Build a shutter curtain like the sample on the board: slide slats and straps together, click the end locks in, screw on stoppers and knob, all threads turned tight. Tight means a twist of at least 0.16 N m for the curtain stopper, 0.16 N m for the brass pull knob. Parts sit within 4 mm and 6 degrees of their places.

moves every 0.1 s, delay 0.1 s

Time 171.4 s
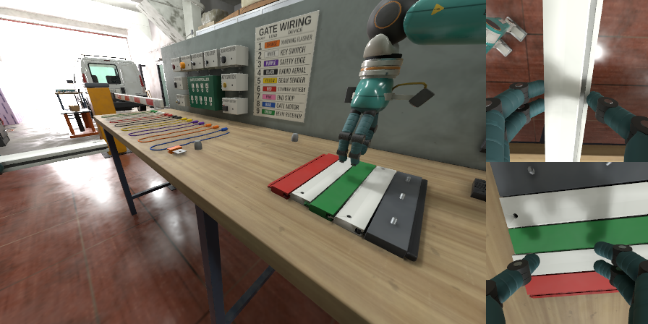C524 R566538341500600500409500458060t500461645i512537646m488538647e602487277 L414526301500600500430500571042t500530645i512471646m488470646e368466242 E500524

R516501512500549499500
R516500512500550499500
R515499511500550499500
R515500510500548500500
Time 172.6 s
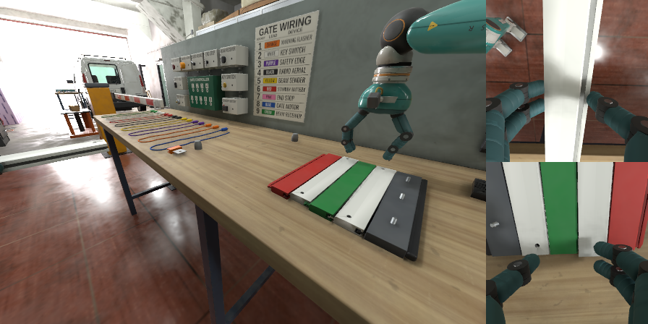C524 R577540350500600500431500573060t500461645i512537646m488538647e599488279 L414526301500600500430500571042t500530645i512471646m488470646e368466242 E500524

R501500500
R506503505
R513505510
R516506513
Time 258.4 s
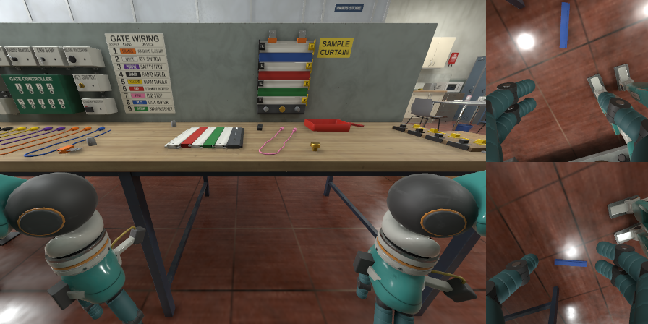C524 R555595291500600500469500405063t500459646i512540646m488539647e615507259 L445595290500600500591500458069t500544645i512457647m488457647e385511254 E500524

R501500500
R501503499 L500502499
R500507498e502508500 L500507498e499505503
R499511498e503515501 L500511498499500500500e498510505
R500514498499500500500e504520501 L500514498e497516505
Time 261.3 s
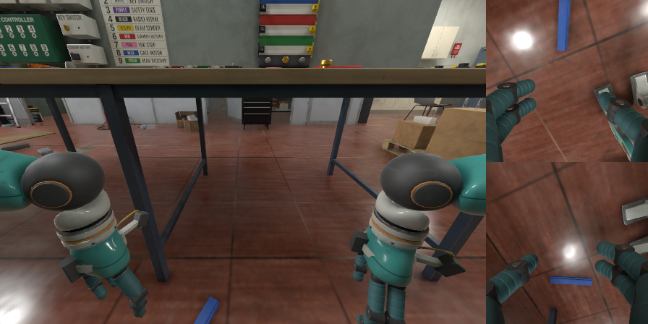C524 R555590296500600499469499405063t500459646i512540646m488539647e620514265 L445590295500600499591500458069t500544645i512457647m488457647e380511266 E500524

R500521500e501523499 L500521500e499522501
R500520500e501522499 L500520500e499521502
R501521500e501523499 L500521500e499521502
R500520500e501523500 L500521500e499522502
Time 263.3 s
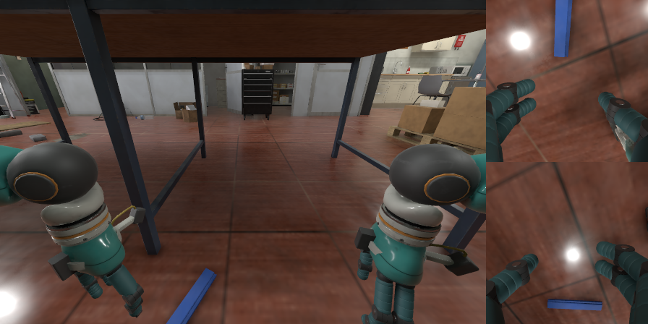C524 R555586294500600500468500405063t500459646i512540646m488539647e622520263 L445586293500600499591500458069t500544645i512457647m488457647e376513269 E500524

R500506500e499510497 L500506500501500500500e500507500
Re498506497 Le500504499
hold
hold
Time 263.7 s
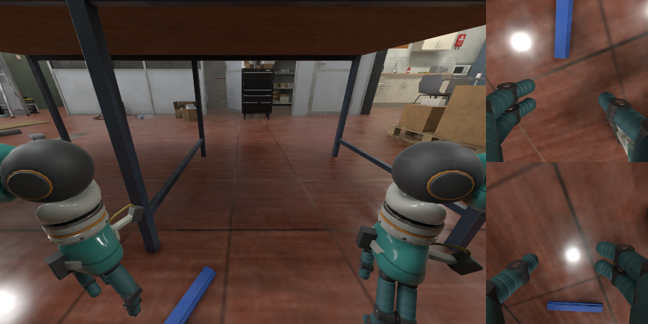C524 R555585294500600500468500405063t500459646i512540646m488539647e622522262 L445585293500600500591500458069t500544645i512457647m488457647e376514269 E500524

hold
R500505500e497510494 L500505499e501506499
R500513500e495523489 L500513499499500500500e501516498
R500520499e494531488 L500520500e501523498
R500523500e494531489 L500523501e501524499
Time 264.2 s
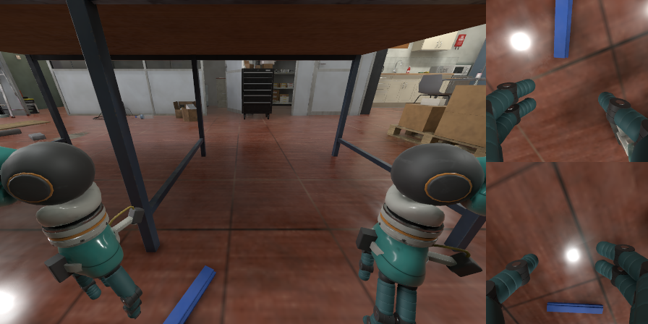C524 R555586294500600500468500405063t500459646i512540646m488539647e620527258 L445586293500600499591500458069t500544645i512457647m488457647e376517268 E500524

R500522501e494529490 L500522501e501523498
R500519500e494525491 L500519501e500520498
R500514500e495521491 L500514500501500500500e500516498
R500506500e495513493
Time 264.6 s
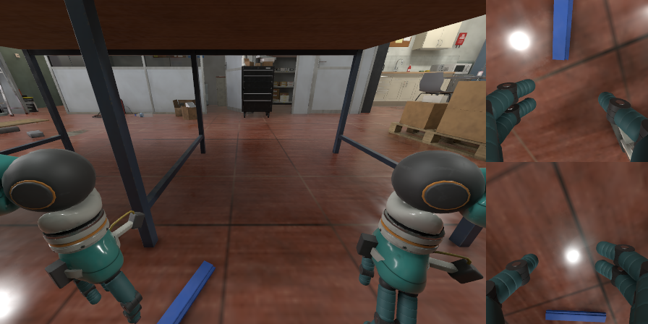C524 R555588293500600500468500405063t500459646i512540646m488539647e617530252 L445588292500600500591500458069t500544645i512457647m488457647e377517266 E500524

L500501499
R500501499
L500501500
hold
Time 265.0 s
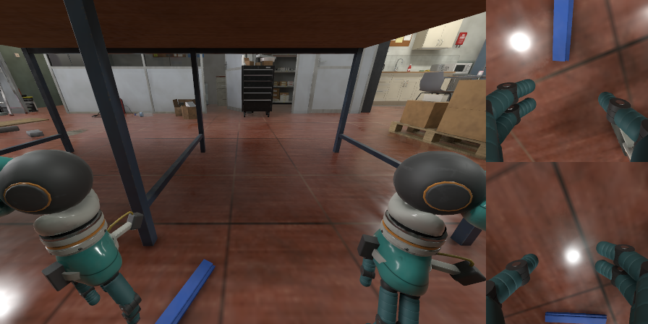C524 R555588292500600500468500405063t500459646i512540646m488539647e617531251 L445588292500600500591500458069t500544645i512457647m488457647e376517265 E500524

L500503502
L502511508
L504520515
L506530523
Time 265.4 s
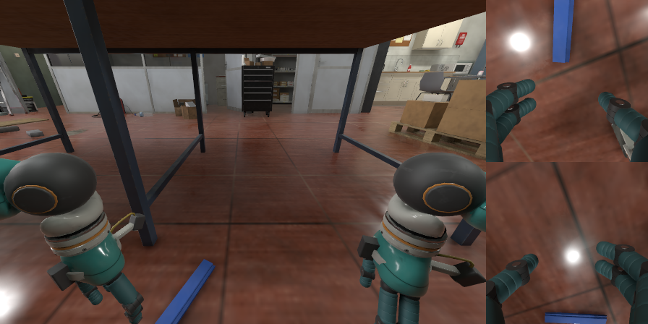C524 R555588292500600500468500405063t500459646i512540646m488539647e617531251 L446593295500600500591500458069t500544645i512457647m488457647e379520266 E500524

L507537529
L508541531
L508540532500500500500
L508538531
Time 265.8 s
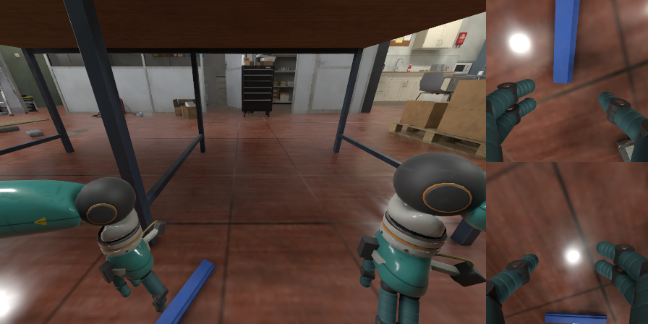C524 R555588292500600500468500405063t500459646i512540646m488539647e617531251 L449610308500600499591500458069t500544645i512457647m488457647e389528272 E500524

L507535527
L505525519
L503516512
L501507506
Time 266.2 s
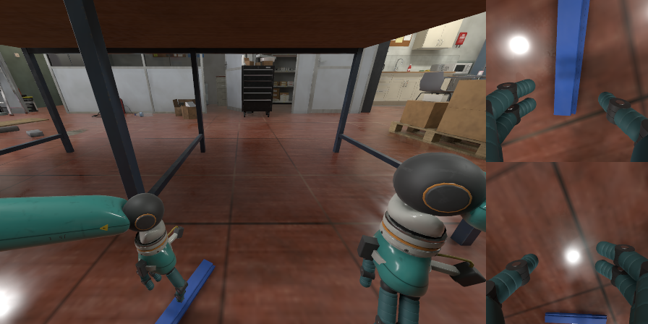C524 R555588292500600500468500405063t500459646i512540646m488539647e617531251 L451622317500600499591500458069t500544645i512457647m488457647e398533276 E500524

hold
hold
hold
L502510503t500499500i500501500m500501500
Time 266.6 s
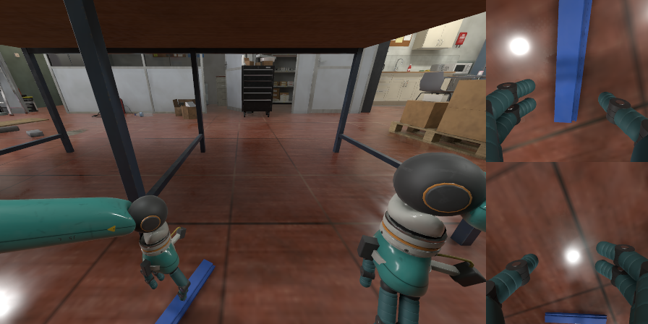C524 R555588292500600500468500405063t500459646i512540646m488539647e617531251 L451622318500600500591500458069t500544645i512457647m488457647e398533276 E500524

L504520506t500492500i500506500m500506500
L506527507t500497500i500503500m500503500
L506529509501501500500t500490499i500508499m500508499
L506527508t500502500i500499500m500499500
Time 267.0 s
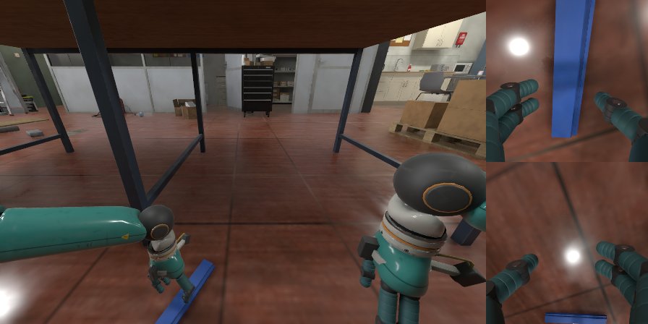C524 R555588292500600500468500405063t500459646i512540646m488539647e617531251 L454634321500600500590500457057t500537645i512463646m488463646e406537278 E500524

L505523505
L503517503
L501513502
L500512500
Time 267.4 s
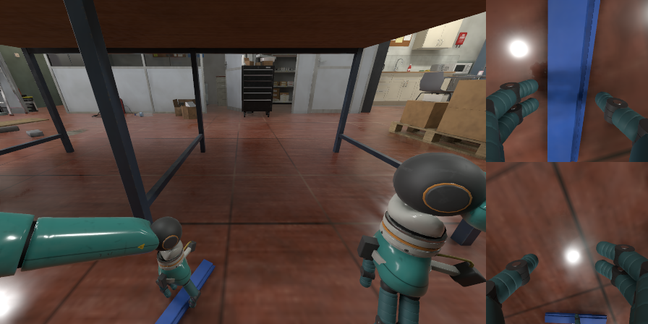C524 R555588292500600500468500405063t500459646i512540646m488539647e617531251 L455642323500600500590500457064t500541645i512460647m488460647e412540279 E500524

L500511499
L500507500
hold
L500501500500501499500
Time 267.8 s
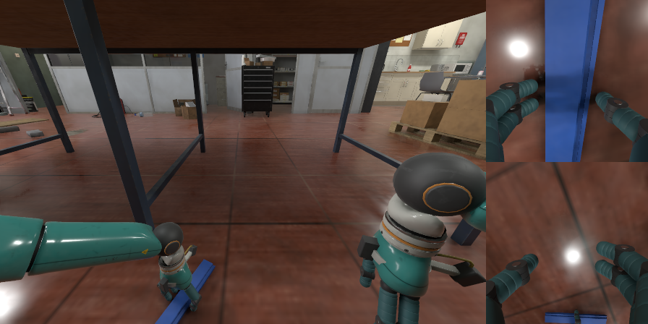C524 R555588292500600500468500405063t500459646i512540646m488539647e617531251 L455644322499600500590501457064t500541645i512460646m488460646e414541279 E500524

hold
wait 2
L500500500t500496500i500504500m500504500
Lt500495500i500505500m500505500
Lt500495500
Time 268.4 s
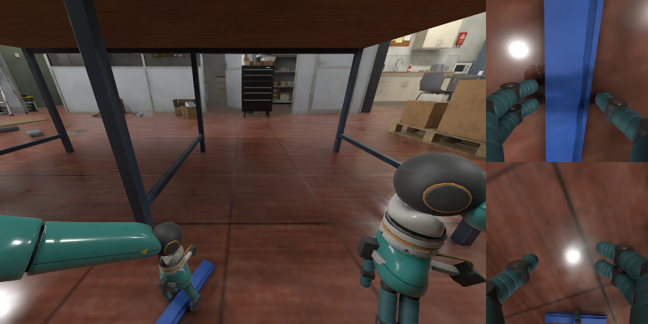C524 R555588292500600500468500405063t500459646i512540646m488539647e617531251 L455644322500600500590500456058t500538645i512463646m488462646e414540279 E500524

L500500500t500495500i500505500m500505500
Lt500495500i500505500m500505500
Lt500495500i500505500m500505500
Lt500495500i500505500m500505500
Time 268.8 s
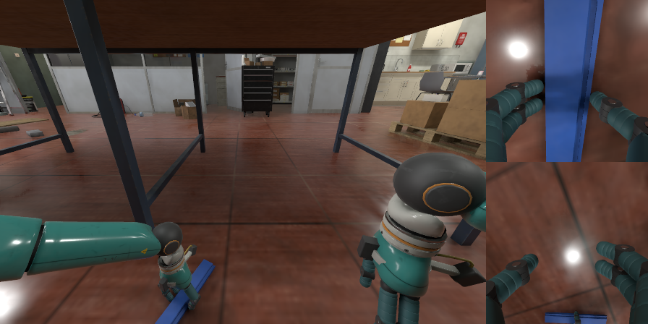C524 R555588292500600500468500405063t500459646i512540646m488539647e617531251 L455644322500600500590500456049t500533646i512468646m488466646e414540279 E500524

Lt500495500i500505500m500505500
Lt500501500i500499500m500505500
Lt500495499i500503500m500503500
Lt500484496i500511498m500510498
Lt500474491i500519495m500517495
Lt500472490i500522494m500521494
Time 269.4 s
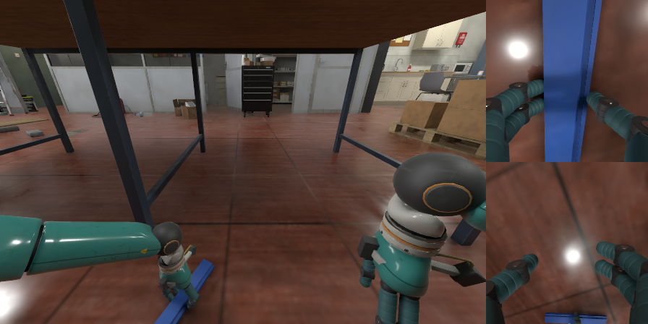C524 R555588292500600500468500405063t500459646i512540646m488539647e617531251 L455644322500600500590500456042t500529645i512470647m488469646e414540279 E500524

Li500523493m500522494
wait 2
L500491500
L500482500
L499478498t500476491i500520495m500519495
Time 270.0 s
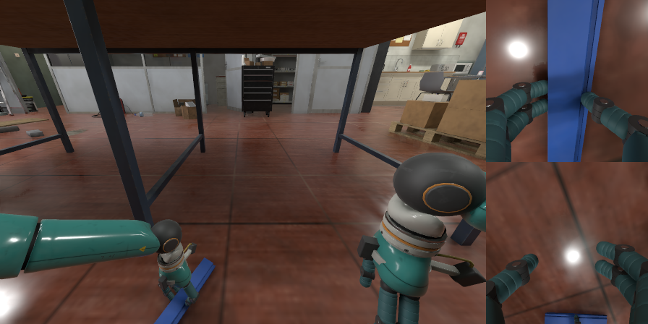C524 R555588292500600500468500405063t500459646i512540646m488539647e617531251 L455640322500600500590500456033t500525644i512474645m488474646e411539279 E500524

L498475496
L496470489
L494467482t500474489i500518495m500517495e473491488
L492464477
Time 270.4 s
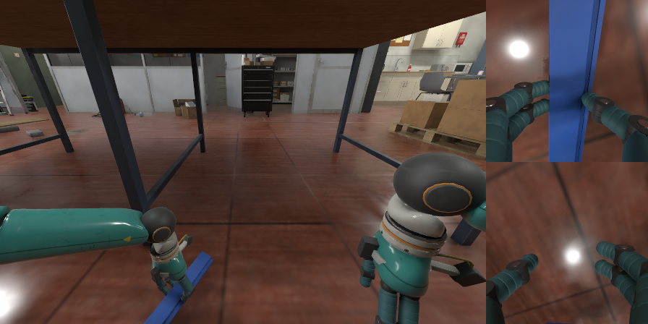C524 R555588292500600500468500405063t500459646i512540646m488539647e617531251 L453625316500600501590500456033t500525645i512475646m488475646e401535276 E500524

L491462474
L491460473
L491461473
L491461473
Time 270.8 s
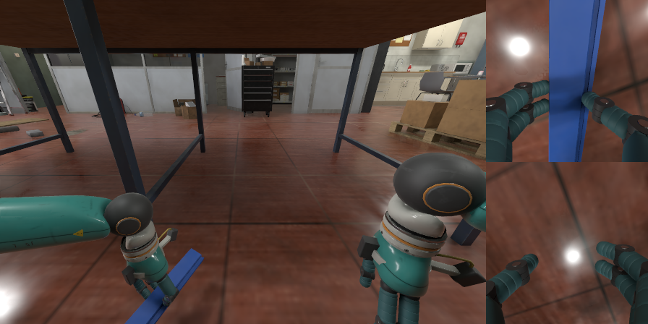C524 R555588292500600500468500405063t500459646i512540646m488539647e617531251 L449607304500600501590500456033t500525645i512475646m488475646e388528270 E500524

L491461473
L492464474
L493468477
L495476483
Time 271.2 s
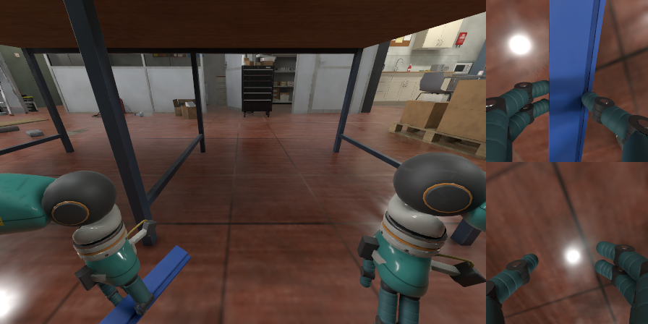C524 R555588292500600500468500405063t500459646i512540646m488539647e617531251 L446592294501600501590500457033t500525645i512475646m488475646e378520266 E500524

L497485489
L498492494
hold
hold
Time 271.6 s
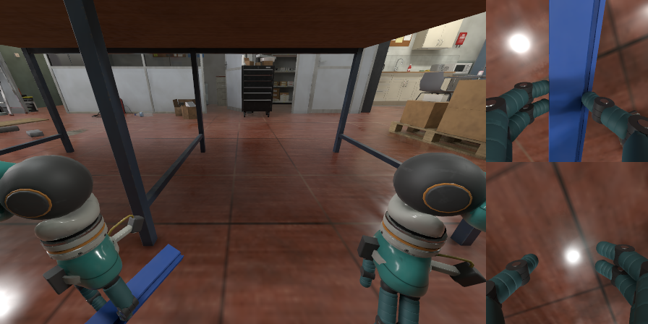C524 R555588292500600500468500405063t500459646i512540646m488539647e617531251 L445589291501600500590500457033t500525645i512475646m488475646e376517265 E500524

hold
R500499500
R500497500e499499499 L500498500e501500500
R500494500e499497499 L500494500e501497499
R500491500e499494498 L500490500e501493499
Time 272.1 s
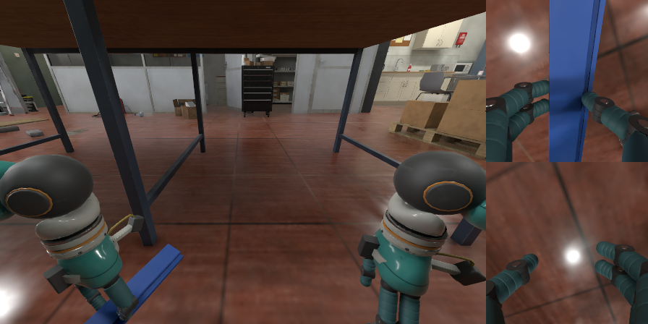C524 R555587293500600500468500405063t500459646i512540646m488539647e617531251 L445589292501600500590500457033t500525645i512475646m488475646e376518265 E500524

R500488500e499491499 L500487500e501490500
R500485500e499488499 L500484500e501486500
R500481500e499485499 L500481500e501483499
R500477500e499483499 L500478501e501481499
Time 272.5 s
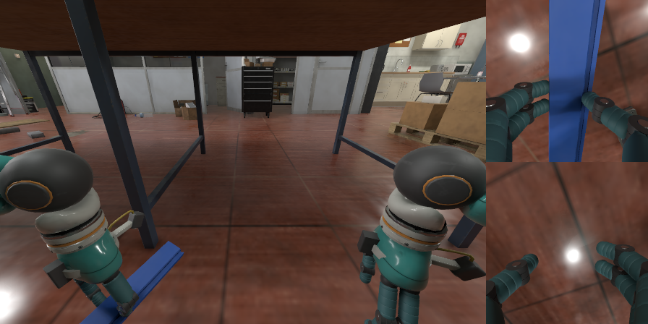C524 R555586293500600500468500405063t500459646i512540646m488539647e616531252 L445587292501600500590500457033t500525645i512475646m488475646e376517265 E500524

R500475500e499481499 L500475501e500479499
R500475501e499480499 L500475500e500478499
R500477501e499480498 L500476500e501478498
R500479500501500500500e498479497 L500479501e502478497
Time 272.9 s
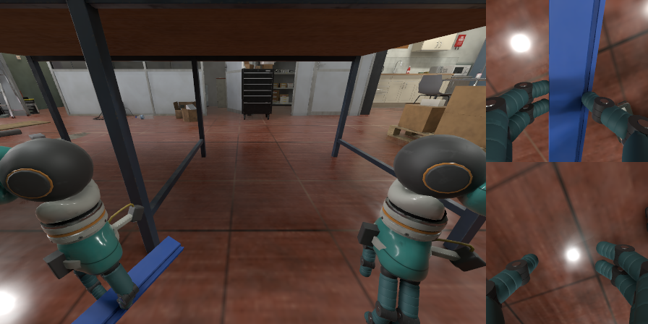C524 R555583295500600500468500405063t500459646i512540646m488539647e616531252 L445585294501600500590500457033t500525645i512475646m488475646e376516266 E500524

R500480500e498478497 L500480501501500500500e502478497
R500480500e498478498 L500480500e502478497
R500480500e498479498 L500479500e502478497
R500481500e498479498 L500480500e502479497
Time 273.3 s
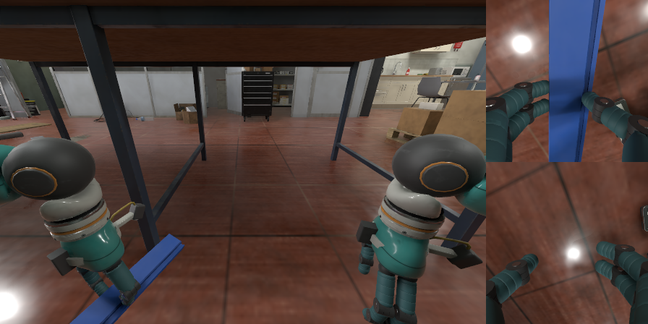C524 R555584296500600501468501405063t500459646i512540646m488539647e615532252 L445585295500600501590500457033t500525645i512475646m488475646e377517265 E500524

R500482500e498479498 L500482500e502479497
R500480500e498479498 L500481500e502479497
R500480500e498478498 L500480500e502478497
R500481500e498478498 L500480500e502479497
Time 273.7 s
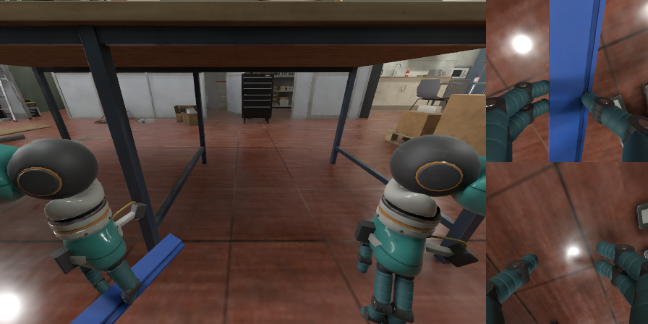C524 R555584297500600501468501405063t500459646i512540646m488539647e614531252 L445586296500600501590500457033t500525645i512475646m488475646e378515265 E500524

R499481500e498479498 L500481500e502479497
R500481500e498479498 L500481500e502479497
R500482500e498479498 L500481500e502479497
R500480500e498478499 L500479500e502478498
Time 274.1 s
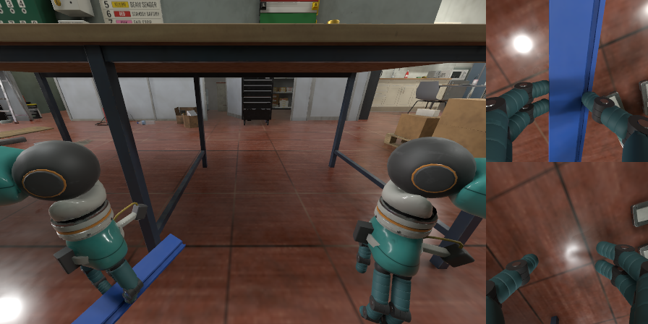C524 R555585297500600501468501405063t500459646i512540646m488539647e614532251 L445587296500600501590500457033t500525645i512475646m488475646e379516264 E500524

R500479500e499479499 L500479500e502478498
R500481500e499479499 L500481500e502479498
R500481500e498480499 L500481500e502480498
R500481500e498480499 L500481500e502480499
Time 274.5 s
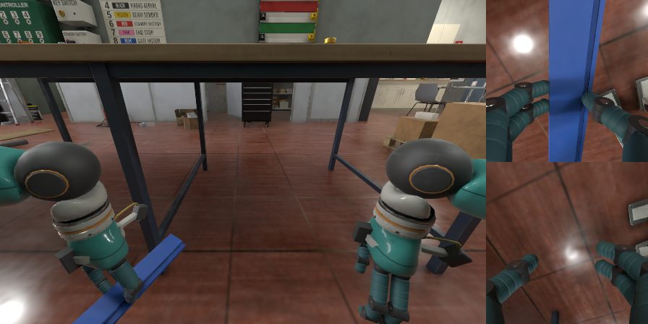C524 R555585297500600501468501405063t500459646i512540646m488539647e613530251 L445587297501600501590500457033t500525645i512475646m488475646e379515263 E500524

R500481500e499480499 L500481500e501480499
R500481500e499480499 L500481500e501480499
R500481501e499480499 L500481500e501480499
R500480501e499480500 L500479500e501479499
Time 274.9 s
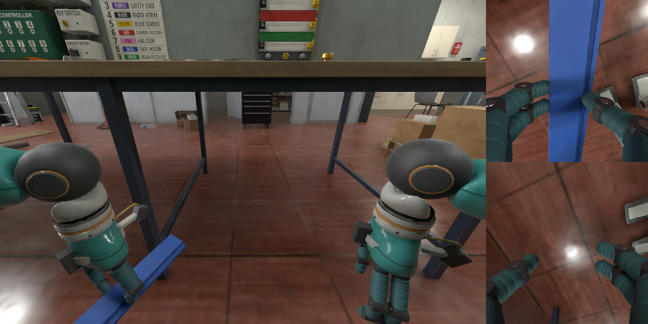C524 R555585297500600501468501405063t500459646i512540646m488539647e613531250 L445587296500600501590500457033t500525645i512475646m488475646e380516262 E500524

R500480500e499480500 L500480500e501480499
R500480500e500480500 L500480500e501480500
R500481500e499481500 L500480500e501480500
R500481500e499481500 L500480501e501480500
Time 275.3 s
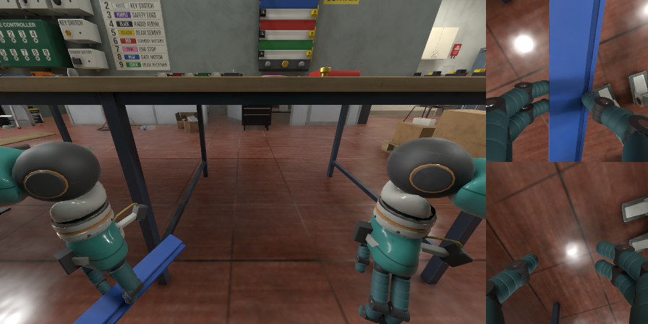C524 R555585297500600501468501405063t500459646i512540646m488539647e613530250 L445586296500600501590500457033t500525645i512475646m488475646e380514262 E500524

R500480499e500480500 L500480500e501480500
R500481500e500481500 L500481500e501481499
R500481500e499481500 L500481500e501481499
R500480500e499480500 L500480500t500473488i500517495m500516496e501480500
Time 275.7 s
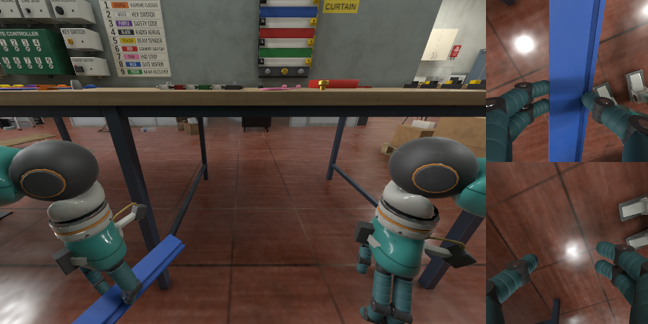C524 R555585296500600501468501405063t500459646i512540646m488539647e613529249 L445586295500600501590500457033t500525645i512475646m488475646e380513260 E500524

R500481500e499480500 L500480500e501479500
R500481500e499480500 L501481500e501480499
R500480501e499479500 L501480500e501479499
R500479501e499478500 L500479500e501477499
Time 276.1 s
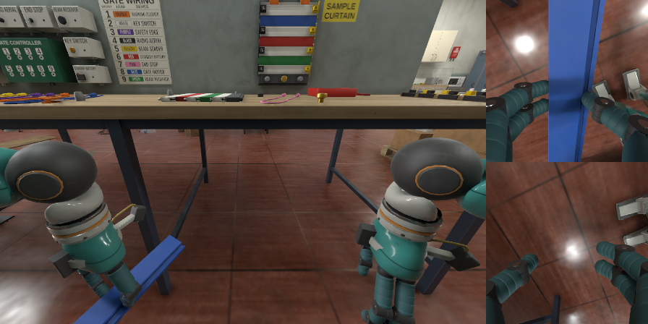C524 R555585295500600501468501405063t500459646i512540646m488539647e612529248 L445586294500600501590500457033t500525645i512475646m488474646e381513259 E500524

R500480500e499477499 L499479500e501477499
R499482499e499478498 L500481500e502478498
R499483499e498478498 L500483500e503479498
R500486499e498478497 L500487499e504480497
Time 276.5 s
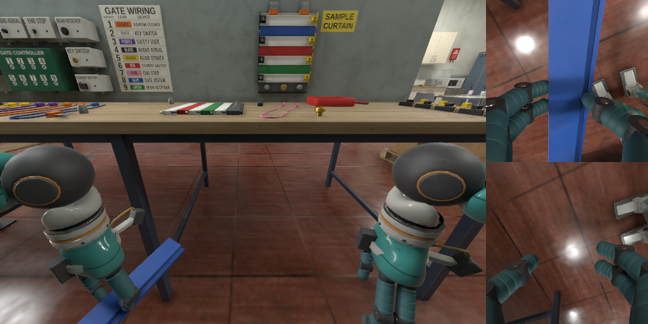C524 R555587294500600501468501405063t500459646i512540646m488539647e612529246 L445588293500600501590500457033t500525645i512475646m488474646e381513257 E500524

R501490499499500500500e498483497 L500490499e503484497
R500494499e499490499 L500493499499500500500e502491499
R500498498e500496500 L500497498e501496500
L500499499
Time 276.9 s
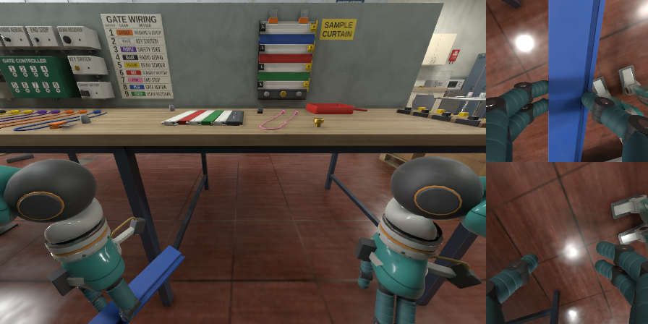C524 R555590292500600500468500405063t500459646i512540646m488539647e611530244 L445591291500600500590500457033t500525645i512475646m488474646e383515255 E500524

R500499500
hold
hold
R500495502 L500495502
R500487504501499500500e500487502 L500487504501500500500e500487501
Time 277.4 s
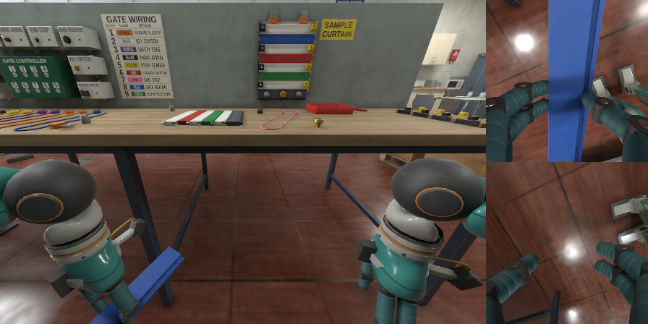C524 R555590292500600500468500405063t500459646i512540646m488539647e611530244 L445591291500600500590500457033t500525645i512475646m488474646e382514256 E500524

R500478505e500475501 L500477505502500500500e502474500
R500472504502500500500e499468500 L500472504502500500500e503468498
R500475500e499470498 L500475500e504470497
R499479499e498472497 L501478499e504472496
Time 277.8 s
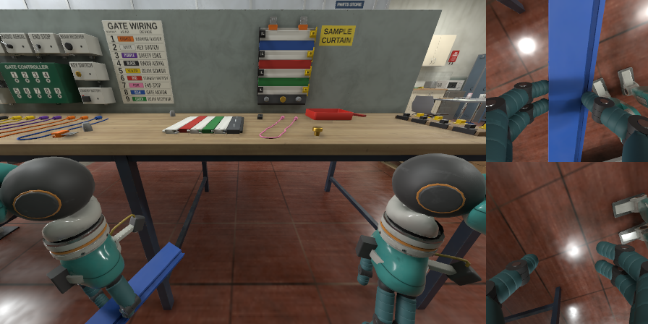C524 R555589293500600503469503405063t500459646i512540646m488539647e611529243 L445591292500600503590501457033t500525645i512475646m488474646e383513254 E500524

R500488497498500500500e495476496 L500487497499500500500e507477494
R500499494497500500500e497486496 L500499494498500500500e506488496
R500504495 L500504495498500500500
hold
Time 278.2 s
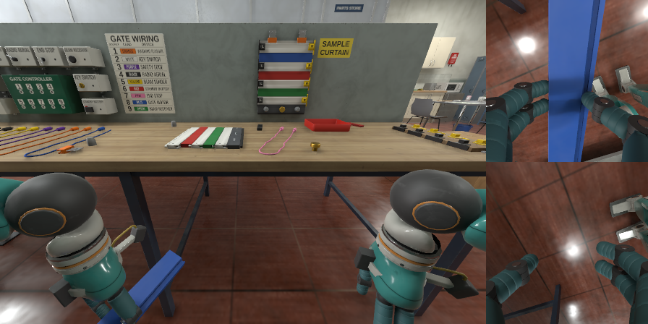C524 R555596290500600499468499405063t500459646i512540646m488539647e610530241 L445597289500600500590500457033t500525645i512475646m488474646e386515251 E500524

hold
L500497502
L500498501
R500490501 L500490500
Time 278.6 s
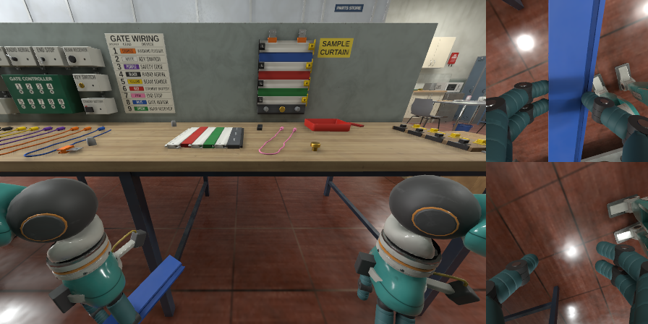C524 R555595290500600500468500405063t500459646i512540646m488539647e610530242 L445596290500600500590500457033t500525645i512475646m488474646e385515252 E500524

R500480500 L500479500
R501469500 L500468501
R501462501 L499461501
R500458501 L500457500
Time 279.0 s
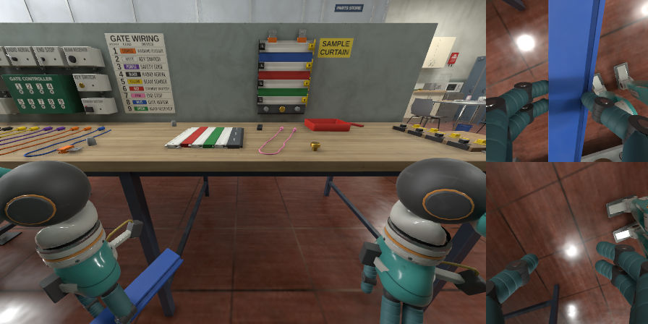C524 R555583291500600500468500405063t500459646i512540646m488539647e612526244 L445584290500600500590500457033t500525645i512475646m488474646e382509253 E500524

R500458500 L500457500
R500457500e508478515 L499457500
R500458500e512468519 L499457500
R500457501e513462520 L500456500
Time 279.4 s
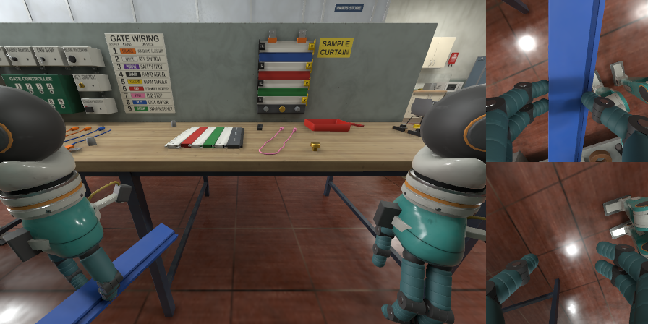C524 R555564290500600500468500405063t500459646i512540646m488539647e616516250 L445565290500600501590500457033t500525645i512475646m488474646e379499255 E500524

R500458500500500500500e511459519 L500457500
R500457500e510457517 L500457500
R500458500500499500500e508456515 L500457500500501500500
R500459500e506459512 L500458500
